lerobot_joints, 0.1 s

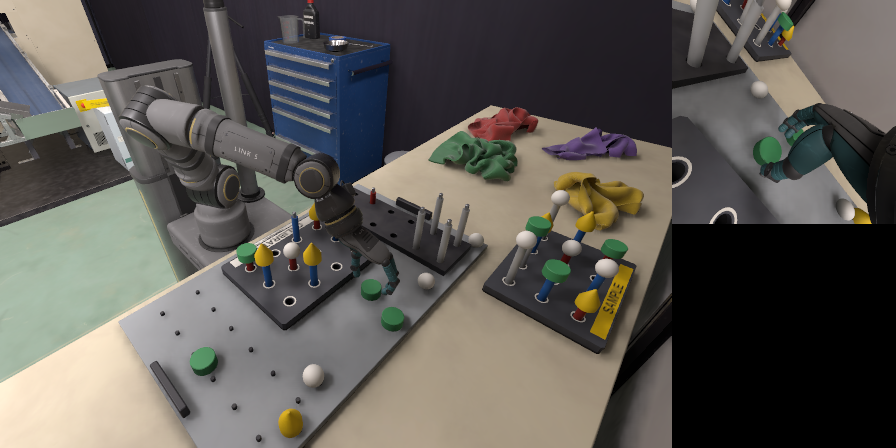R joints -116 -31 -97 104 -49 40 28, 532 51 49, 0 0 -100, 99 17 0, 51, tips 13 8 105, 20 71 105, 5 71 105. Torso joints 431. Base. Camera 799 -297 514, -57 55 -61, 70 71 -1
{"j1.pos": -116.4, "j2.pos": -31.4, "j3.pos": -96.7, "j4.pos": 104.3, "j5.pos": -49.3, "j6.pos": 40.2, "j7.pos": 28.0, "grip.pos": 63, "thumb_x.pos": 12.5, "thumb_y.pos": 7.7, "thumb_z.pos": 104.6, "index_x.pos": 19.6, "index_y.pos": 70.7, "index_z.pos": 105.1, "middle_x.pos": 5.5, "middle_y.pos": 71.1, "middle_z.pos": 105.2, "t1.pos": 430.9, "forward.pos": 0.0, "left.pos": 0.0, "turn_left.pos": 0.0}

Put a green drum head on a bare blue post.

{"j1.pos": -117.5, "j2.pos": -31.5, "j3.pos": -99.1, "j4.pos": 106.2, "j5.pos": -51.0, "j6.pos": 37.6, "j7.pos": 29.5, "grip.pos": 56, "thumb_x.pos": 12.5, "thumb_y.pos": 10.7, "thumb_z.pos": 104.6, "index_x.pos": 19.6, "index_y.pos": 68.7, "index_z.pos": 105.1, "middle_x.pos": 5.5, "middle_y.pos": 69.1, "middle_z.pos": 105.2, "t1.pos": 430.9, "forward.pos": 0.0, "left.pos": 0.0, "turn_left.pos": 0.0}
